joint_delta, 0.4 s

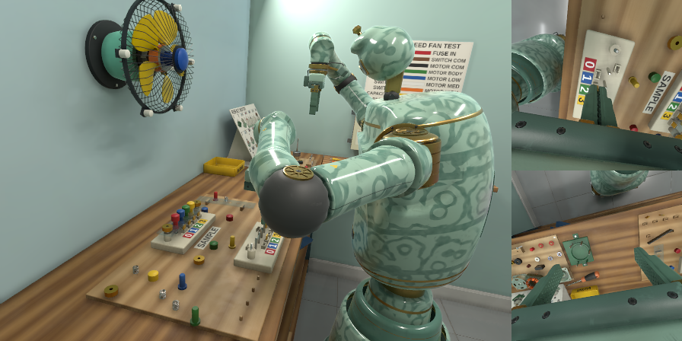R joints 148 60 -86 125 -101 141 -161, 333 -250 322, 0 0 -100, 0 100 0, 110. L joints 96 59 -76 138 133 -121 29, 379 221 102, 1 0 -100, 100 -1 1, 2. Torso joints 212. Base. Camera 250 873 426, 23 -93 -30, -96 -26 6

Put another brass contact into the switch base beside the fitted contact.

L436515497501420526464498 B500500500
